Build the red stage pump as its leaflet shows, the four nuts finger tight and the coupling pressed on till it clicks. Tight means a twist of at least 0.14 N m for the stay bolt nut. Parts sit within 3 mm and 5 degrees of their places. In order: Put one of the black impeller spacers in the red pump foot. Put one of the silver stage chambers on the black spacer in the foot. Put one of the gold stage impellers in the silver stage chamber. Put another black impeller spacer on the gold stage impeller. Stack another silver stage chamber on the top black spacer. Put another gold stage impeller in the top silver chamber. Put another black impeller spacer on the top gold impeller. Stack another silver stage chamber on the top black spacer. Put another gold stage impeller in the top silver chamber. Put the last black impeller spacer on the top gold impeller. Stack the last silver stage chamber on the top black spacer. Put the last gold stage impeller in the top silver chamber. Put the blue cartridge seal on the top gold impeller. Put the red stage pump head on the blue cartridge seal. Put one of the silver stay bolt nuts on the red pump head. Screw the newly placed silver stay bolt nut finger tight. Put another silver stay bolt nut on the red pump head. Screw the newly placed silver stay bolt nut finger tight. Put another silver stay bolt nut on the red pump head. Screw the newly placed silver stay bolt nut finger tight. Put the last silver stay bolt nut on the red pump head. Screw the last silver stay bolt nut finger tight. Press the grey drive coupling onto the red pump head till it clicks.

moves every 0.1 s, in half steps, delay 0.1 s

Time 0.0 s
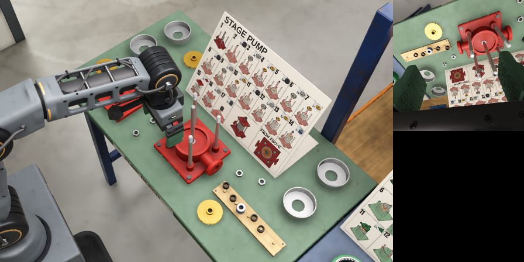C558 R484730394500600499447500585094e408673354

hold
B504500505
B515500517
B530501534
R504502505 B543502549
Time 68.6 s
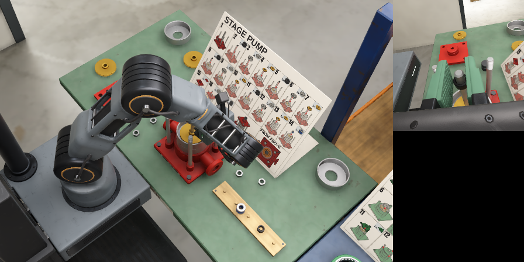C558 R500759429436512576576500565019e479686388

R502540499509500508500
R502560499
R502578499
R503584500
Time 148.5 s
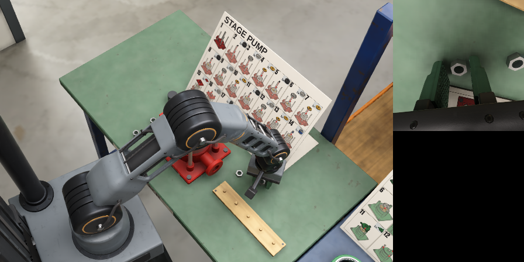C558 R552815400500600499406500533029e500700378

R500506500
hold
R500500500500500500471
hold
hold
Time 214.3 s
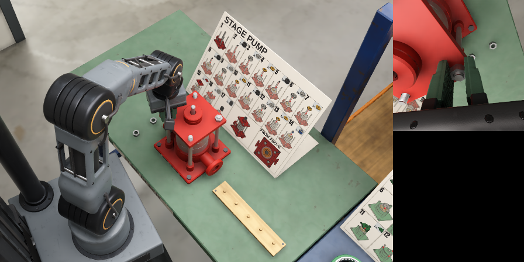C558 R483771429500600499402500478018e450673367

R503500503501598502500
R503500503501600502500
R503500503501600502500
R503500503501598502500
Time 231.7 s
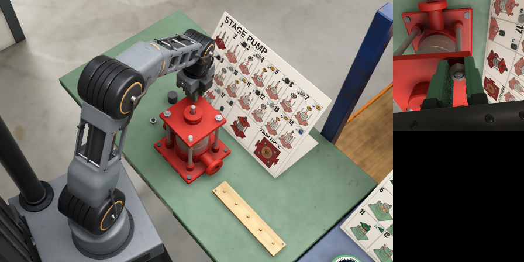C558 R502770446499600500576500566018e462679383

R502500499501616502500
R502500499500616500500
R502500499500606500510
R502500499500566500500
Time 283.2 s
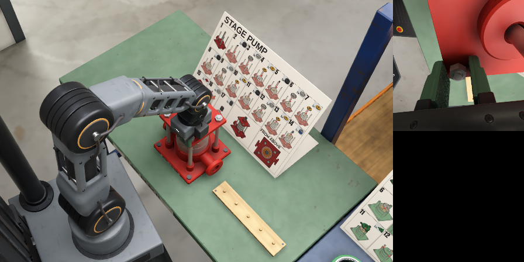C558 R499771410499600500564500577028e450672361

R502500499500384500500
R502500499500384500500
R500500500500386497500
R500500500500386497500
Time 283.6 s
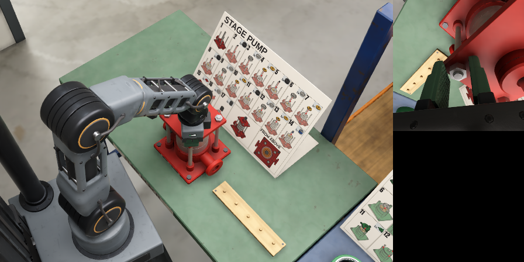C558 R500771410499600500482500598028e450672361

R500500500500384500500
R500500500498384501500
R500500500499386498500
R500500500500386497500
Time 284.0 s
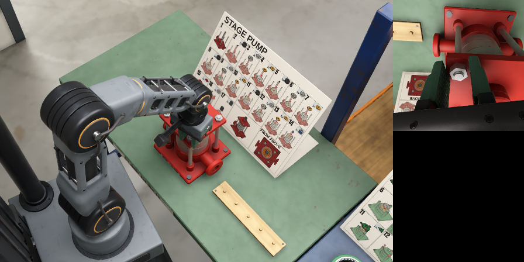C558 R500771410499600499413500549028e450672361

R500500500500386500500
R500500500500384500500
R500500500500384500500
R500498500499386498500
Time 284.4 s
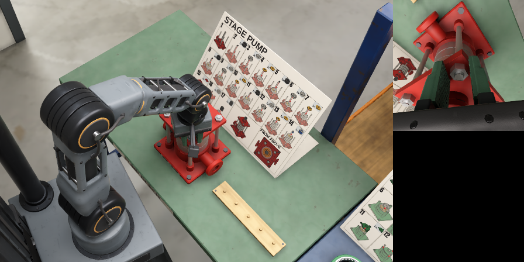C558 R500771410500600500406500465028e450672361

R500500500499386498500
R500500500500384500500
R502500499500392500472
R502500499500434500500
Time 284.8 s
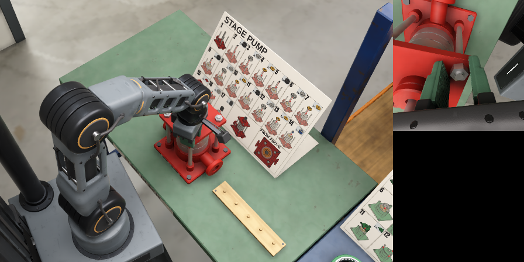C558 R499771410500600499467500406028e450672361

R500500500500478500500
hold
hold
hold
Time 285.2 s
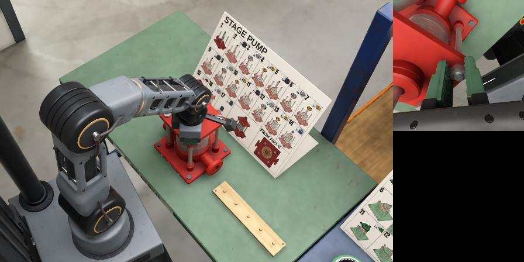C558 R500771410500600500496500400019e450672361

hold
hold
R500500500502542499500
R500500500500586500500
R500500500500602500500
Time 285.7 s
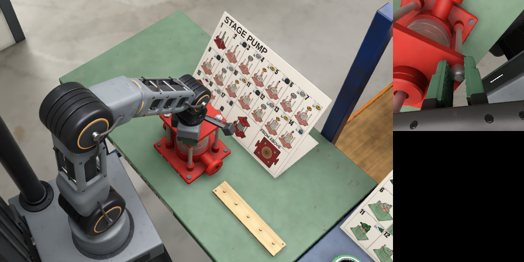C558 R500771410501600500474500403018e450672361

R500500500500602500500
R500500500501602502500
R500500503501602502500
R500500503500602500500
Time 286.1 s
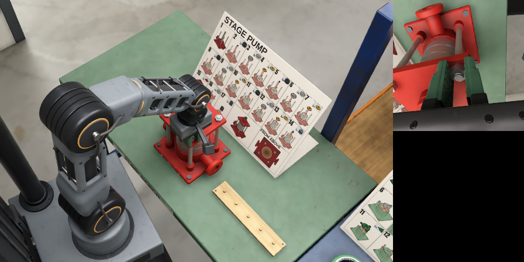C558 R499771410500600499414500449018e450672361

R501500502500602500500
R501500502501602502500
R501500502501602502500
R501500502501602502500
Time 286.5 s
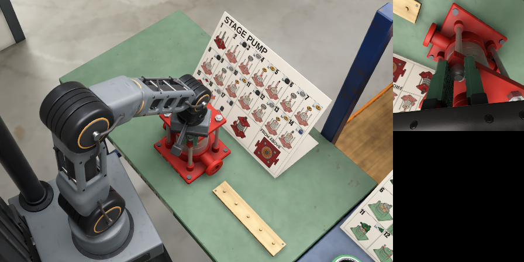C558 R499771410500600499403500524018e450672361

R501500502501602502500
R501500502501602502500
R501500502501602502500
R501500502500602500500
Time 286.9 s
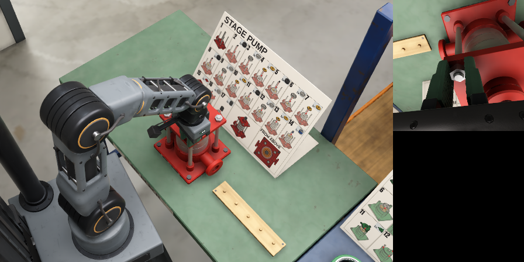C558 R499771410499600499447500585018e450672361

R501500502502602499500
R503500500502602499500
R503500500501600502500
R503500500501578502500
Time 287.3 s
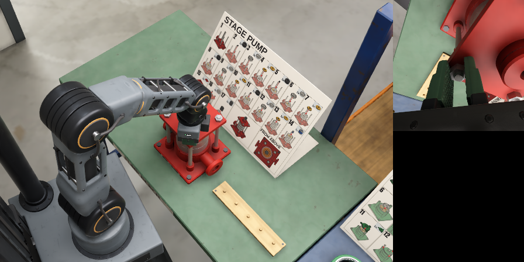C558 R499771410499600500522500598018e450672361

R503500500502554499500
R503500500502528499500
hold
R503500500500502500500
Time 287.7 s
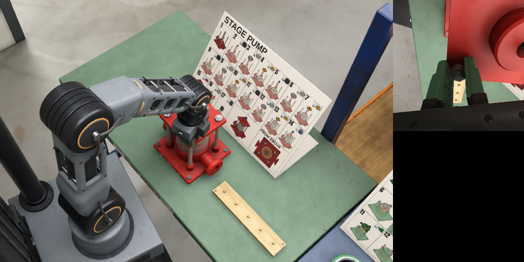C558 R499771410499600500553500585018e450672361

hold
hold
R503500500502508499500
R503500500502516499500
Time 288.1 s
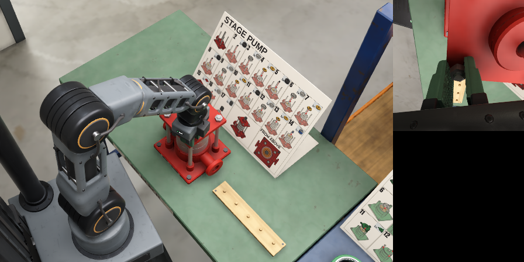C558 R499771410499600500554500584018e450672361

R503500500500512500500
hold
hold
R500500500
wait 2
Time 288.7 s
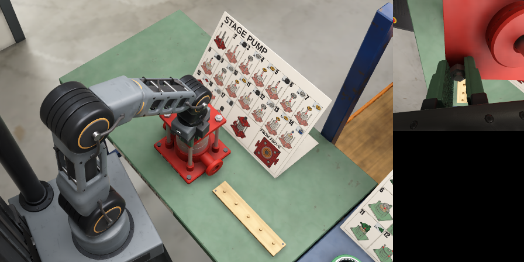C558 R499771410499600500560500580018e450672361

hold
R500500500500500500511
hold
hold
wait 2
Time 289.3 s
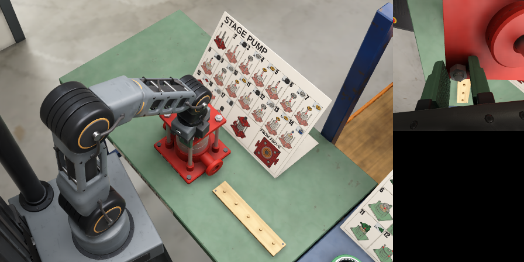C558 R499771410499600500560500580029e450672361

hold
R500478500
R493456501502500499514
R458450510502502499500
R426458527500504500500
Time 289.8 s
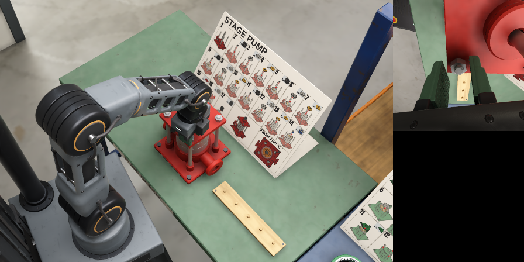C558 R499766410499600501560500580029e447672359

R435476562498504501500
R462496596498504501500
R486510615
R494520616501502502500
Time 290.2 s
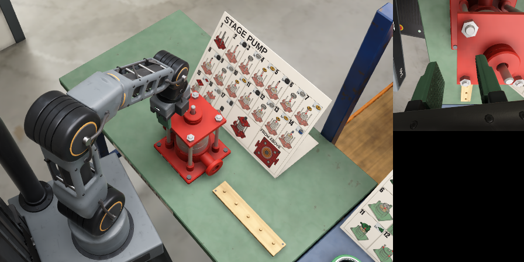C558 R486761423500600500562500578043e446672359

R500536611
R502554607
R500570598
R499580588
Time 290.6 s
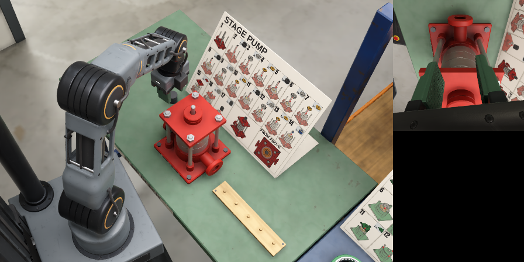C558 R485768447500600500563500578043e455676379

R497590576501502502500
R498596571
R498600565
R497596558
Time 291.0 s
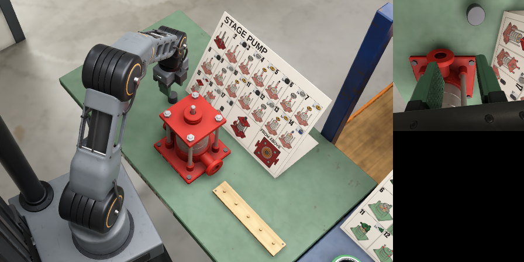C558 R485787464499600500564501577043e461687399

R497578542502500499500
R498554528
R500526513
R501508504
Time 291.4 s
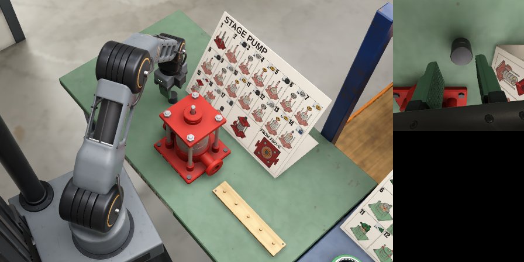C558 R484803474499600500564501577043e463699411

hold
hold
R502518499
R504536499
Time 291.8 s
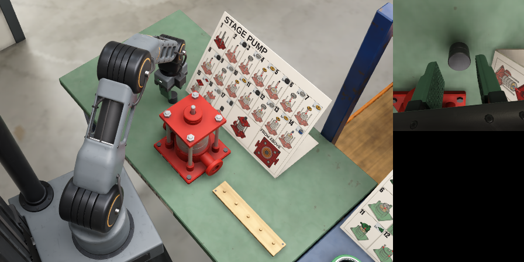C558 R484805474500600500564500577043e463699412

R504544499
R503538500
R502522499
hold
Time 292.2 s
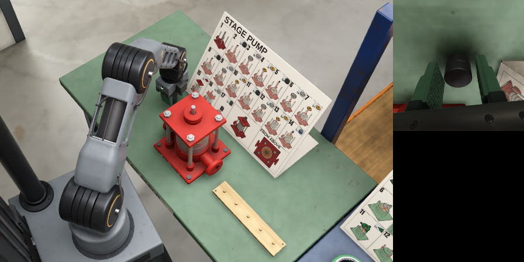C558 R485813474499600500564500577043e465704415

hold
R500500500500500500460
R500500500500500500460
R500500500500500500460
hold
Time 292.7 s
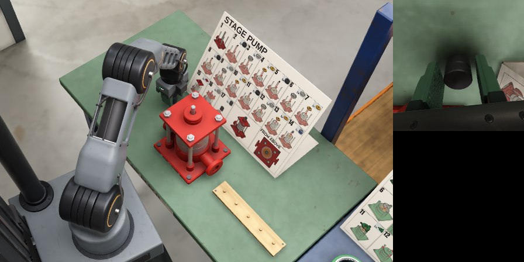C558 R485813474499600500564500577038e465704415

R500500500500500500467
hold
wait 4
R500478497
R500452494500498500500
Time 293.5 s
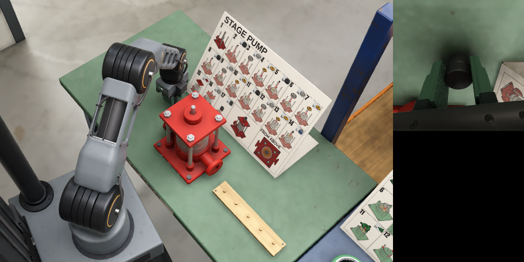C558 R485813474500600500564500577031e465704415

R507424481500490500500
R512404465500482500500
R513390457500478500500
R513386454500476500500
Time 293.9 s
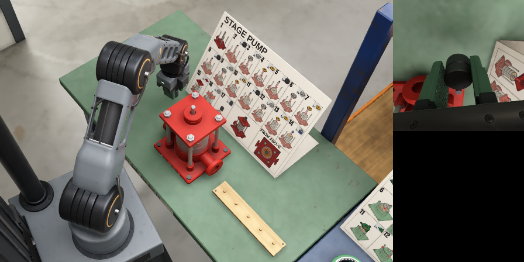C558 R486799470500600501558500582031e464695407

R515386453498476501500
R516388452497476500500
R518390447499476498500
R518392442500474500500
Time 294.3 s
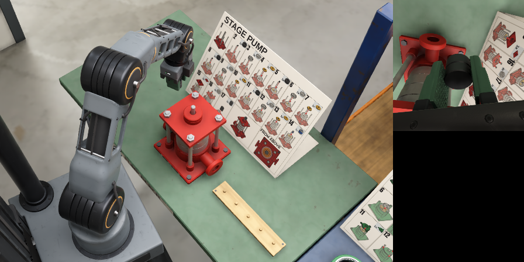C558 R489774460499600501542500591031e460682391

R523400432500474500500
R529414420497474500500
R533446403497474500500
R533476397500476500500
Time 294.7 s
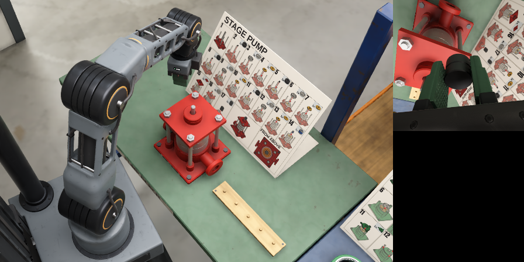C558 R495753446499600501524499597031e455675375

R527502418500480500500
R518514450497486500500
R510512478497492500500
R503504492
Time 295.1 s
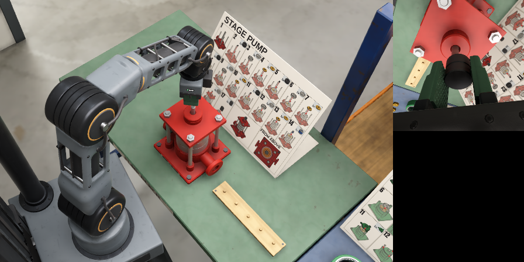C558 R500751429499600500509500600031e452672365

hold
hold
R501510502
R501520502
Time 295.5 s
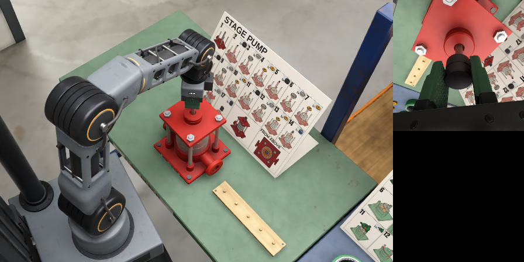C558 R501752428499600500508500600031e451672365

R500522500
R500518500
R500516500
R500518500
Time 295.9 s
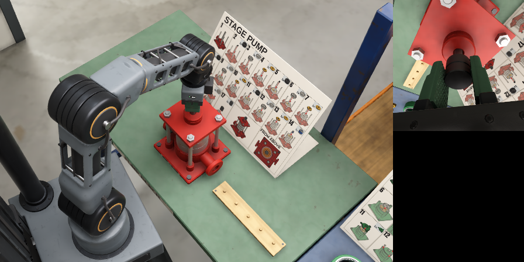C558 R501756428499600500508500600031e453673366

R500520500
R500522500
R500524500
R500528500
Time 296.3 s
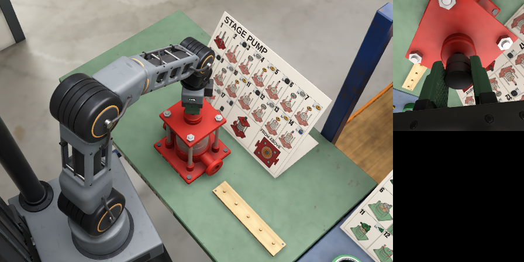C558 R501759428499600500508500600031e453673367

hold
hold
R498506501
R498496501
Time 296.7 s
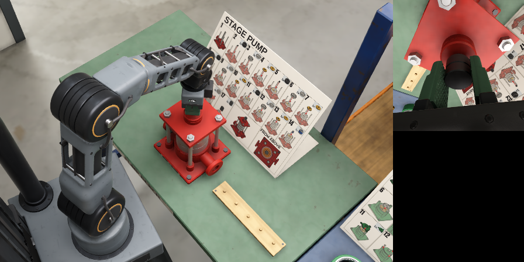C558 R501760428499600500508500600031e454673367

R497492500
hold
hold
R500496500
R500500500500500500515
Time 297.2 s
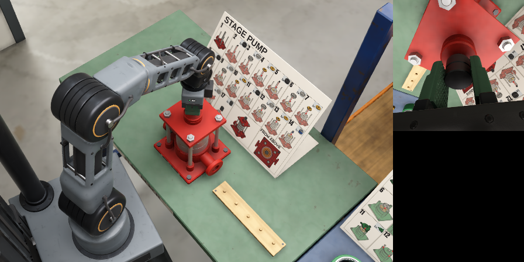C558 R501760428499600500508500600031e453673367

hold
hold
hold
hold
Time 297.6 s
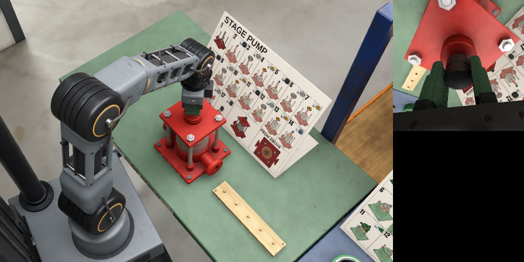C558 R501760428499600500508500600033e454673367

hold
R500496500
R499474498
R493446495
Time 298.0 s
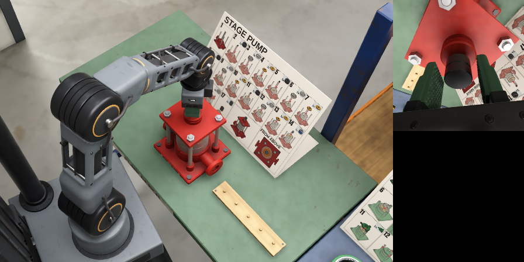C558 R501759428499600500508500600046e453673367

R476422481
R459410464
R456426461
R465452469
